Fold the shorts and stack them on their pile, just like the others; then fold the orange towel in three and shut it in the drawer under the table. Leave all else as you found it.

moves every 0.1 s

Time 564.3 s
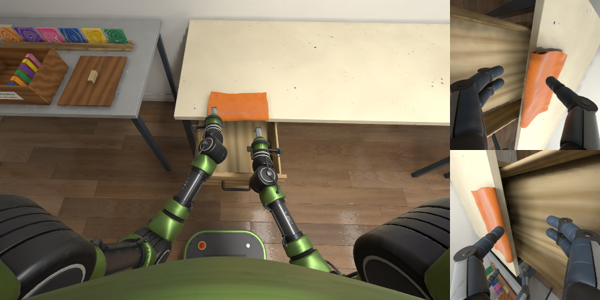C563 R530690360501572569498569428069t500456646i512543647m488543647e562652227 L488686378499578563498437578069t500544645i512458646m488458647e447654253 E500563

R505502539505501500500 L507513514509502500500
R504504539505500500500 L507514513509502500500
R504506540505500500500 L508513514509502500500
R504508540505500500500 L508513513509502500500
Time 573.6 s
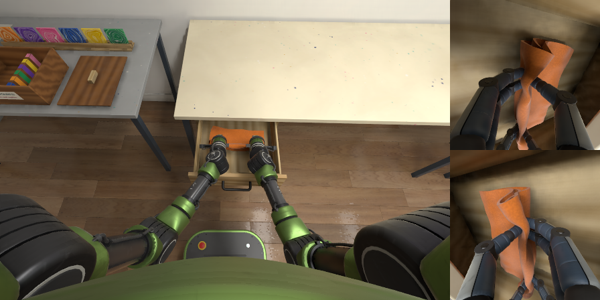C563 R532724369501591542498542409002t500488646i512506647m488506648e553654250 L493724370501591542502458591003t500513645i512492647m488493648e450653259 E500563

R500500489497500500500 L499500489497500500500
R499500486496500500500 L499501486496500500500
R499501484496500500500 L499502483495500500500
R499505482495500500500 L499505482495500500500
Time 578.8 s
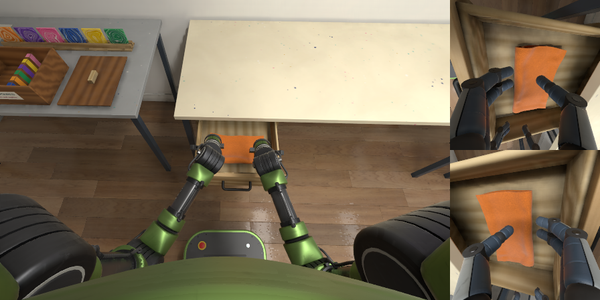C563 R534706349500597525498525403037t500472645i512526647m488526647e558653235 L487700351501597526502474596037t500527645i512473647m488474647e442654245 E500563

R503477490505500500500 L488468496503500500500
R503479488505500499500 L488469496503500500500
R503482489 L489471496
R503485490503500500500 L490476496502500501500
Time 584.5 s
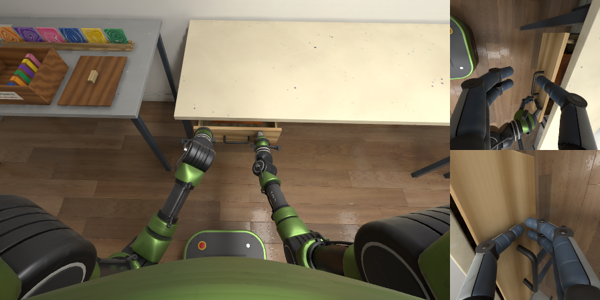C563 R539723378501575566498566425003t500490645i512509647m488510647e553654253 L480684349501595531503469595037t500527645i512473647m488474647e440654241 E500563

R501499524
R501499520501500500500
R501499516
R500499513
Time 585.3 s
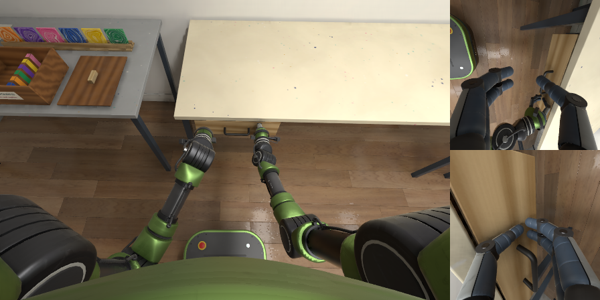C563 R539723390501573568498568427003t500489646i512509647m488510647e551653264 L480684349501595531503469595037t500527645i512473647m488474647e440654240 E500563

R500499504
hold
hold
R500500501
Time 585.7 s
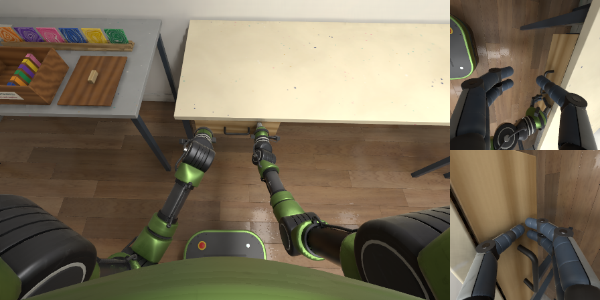C563 R539723391501573568498568427001t500491645i512509647m488510647e551653265 L480684349501595531503469595037t500527645i512473647m488474647e440654241 E500563

Rt500494502
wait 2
R500499495t500484502i500509500m500508500 Lt500509500i500492500m500491500
R500497488t500473501i500517500m500516500 Lt500517500i500483500m500483500
R500494479t500463499i500524500m500524500 Lt500524500i500476500m500476500
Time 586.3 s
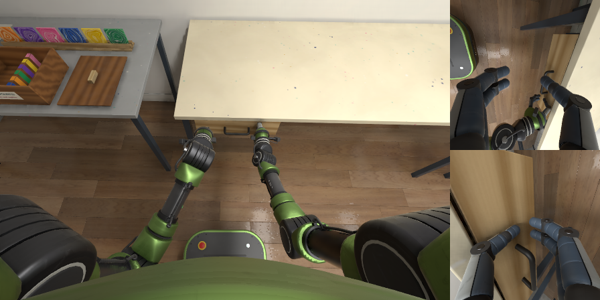C563 R539723389501573568498568427015t500483645i512515647m488515647e551653263 L480684349501595531503469595050t500534646i512467647m488467647e440654240 E500563

R499490472t500455496i500527500m500527500 Lt500527500i500473500m500473500
R499487466499500500500t500453493i500529500m500529500 Lt500526500i500472500m500472500
R498485463498500500500t500456491i500529500m500529500 Lt500524500i500476500m500476500
R499483463497500500500t500469494i500529500m500526500 Li500484499m500484499
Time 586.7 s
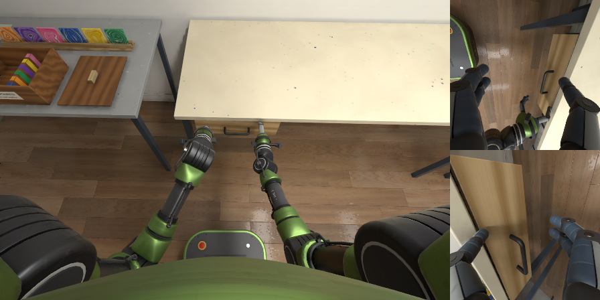C563 R539719378501574567498567426110t500426639i512553647m488553648e553654251 L480684349501595531503469595122t500570646i512430647m488431647e440654240 E500563

R499481466496500500500t500490503i500522500m500522500 Lt500509499
R500479470495500500500t500504508i500514500m500514500
R500477473493500500500t500507507i500509499m500510499 Lm500499500
R500476475492500500500t500505504m500505499
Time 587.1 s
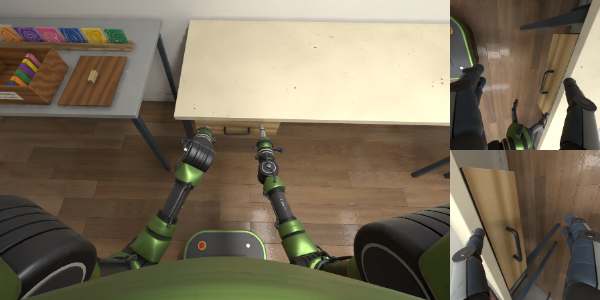C563 R539712368502578562498562422126t500423645i512573647m488572647e556654240 L480684349501595531503469595126t500575645i512427647m488426647e440654241 E500563

R500476477492500500500
R500476479491500500500
R500476480491500500500t500501500
R500475481491499500500
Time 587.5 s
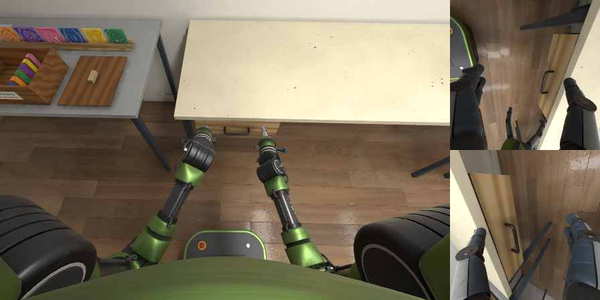C563 R539705362502583555497555417126t500424646i512574647m488573647e557653233 L480684349501595531503469595126t500575645i512427647m488426647e440654241 E500563

R499475482491499500500
R500474483491499501500
R500473484491500501500
R500473485491500500500
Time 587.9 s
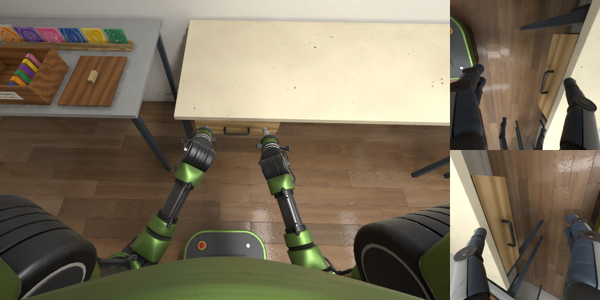C563 R539695355501589545498545411126t500425645i512574647m488574647e558653230 L480684349501595531503469595126t500575645i512427647m488426647e440654241 E500563

R500473487491500500500
R500475489492500500500
R500477491493500500500
R500482493495500500500
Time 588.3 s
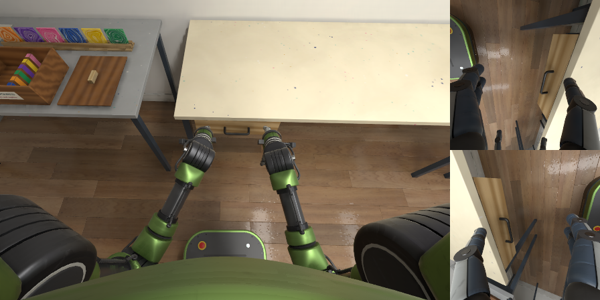C563 R539688352501593537498537407126t500425645i512574647m488574647e558653231 L480684349501595531503469595126t500575645i512427647m488426647e440654241 E500563

R500486495496500500500
hold
hold
hold
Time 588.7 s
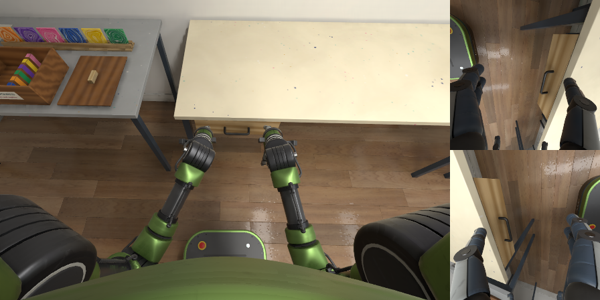C563 R539685350501594534498534406126t500425645i512574647m488574647e558653232 L480684349501595531503469595126t500575645i512427647m488426647e440654241 E500563

hold
E491495
E468483
E435465
E403448
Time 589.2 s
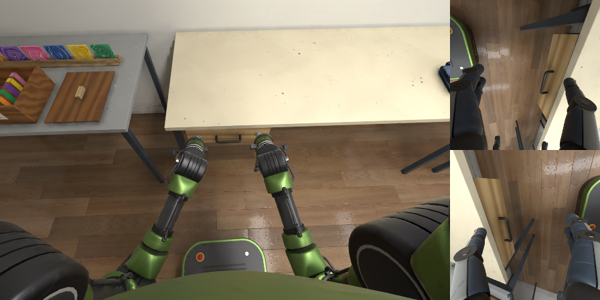C560 R527685353497594534508534406126t500425645i512574647m488574647e558654237 L468685346498595531492469595126t500575645i512427647m488426647e440655233 E494560

R500499499 E382437
E378435
E392443
E423459
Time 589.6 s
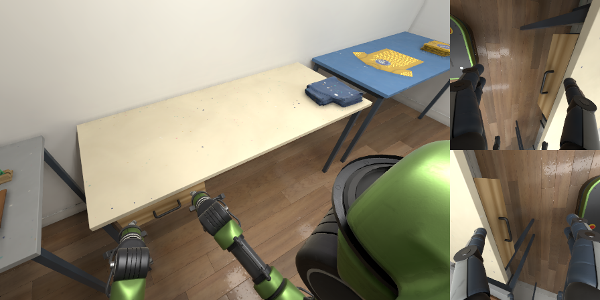C544 R467690348481594529551534421126t500425645i512574647m488574647e549658261 L419690314483595526448469580126t500575645i512427647m488426647e447660202 E466545

hold
hold
hold
hold
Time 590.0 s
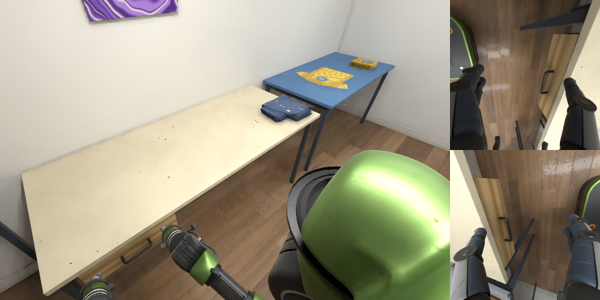C540 R450692342477594526562534430126t500425645i512574647m488574647e544660267 L408691301480595523437469571126t500575645i512427647m488426647e452661193 E457540

hold
hold
hold
hold
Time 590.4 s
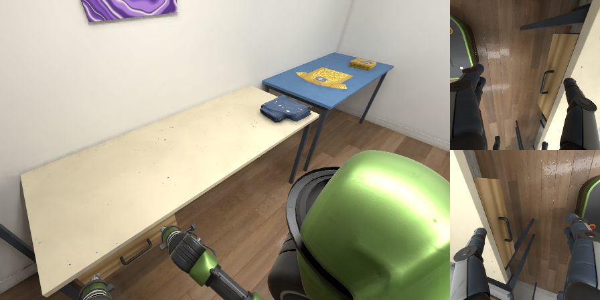C540 R450692341477594526562534430126t500425645i512574647m488574647e544660267 L408691300479595523437469571126t500575645i512427647m488426647e452661193 E457540

hold
hold
hold
hold
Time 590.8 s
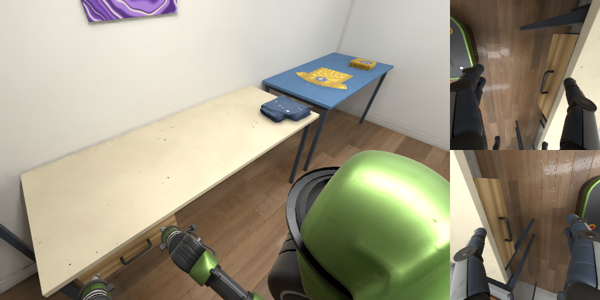C540 R450692341477594526562534430126t500425645i512574647m488574647e544660267 L408691300479595523437469571126t500575645i512427647m488426647e452661193 E457540

done
